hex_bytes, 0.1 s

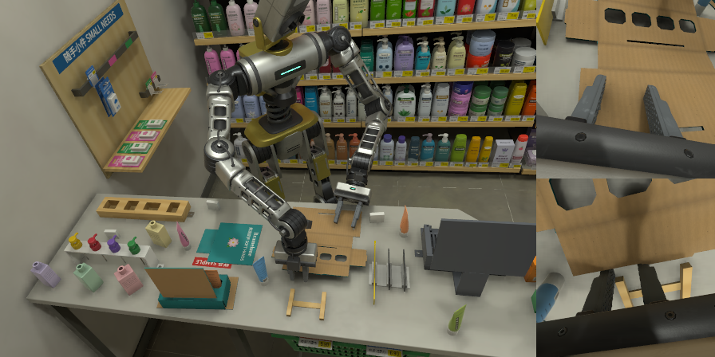R -63 995 633, -2 99 -11, 98 0 -21, 28. L 94 1010 829, -39 46 -80, -90 0 44, 46. Base. Camera 1027, -10 68 72, 99 15 0

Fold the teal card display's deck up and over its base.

81A80578D800800800BE6800800800800800800943800800800
